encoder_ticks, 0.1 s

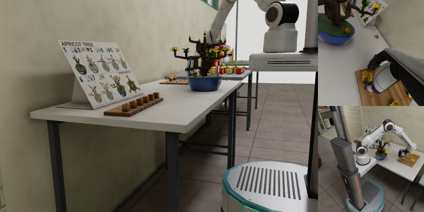R joints 43 45 93 27 67 -139, 541 -272 796, -6 6 -100, 67 74 0, 55, tips 21 29 177, 34 103 179, 9 106 178, -14 57 94, -30 56 85. Torso joints 526. Base. Camera 70 1471 945, 39 -90 -19, -92 -39 -2
2542,2565,3107,2360,2809,469,55,21,29,177,34,103,179,9,106,178,-14,57,94,-30,56,85,526,0,0,2048

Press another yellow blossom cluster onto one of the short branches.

2542,2574,3112,2377,2788,461,46,21,33,177,34,96,179,9,101,178,-14,57,94,-31,56,84,526,0,0,2048
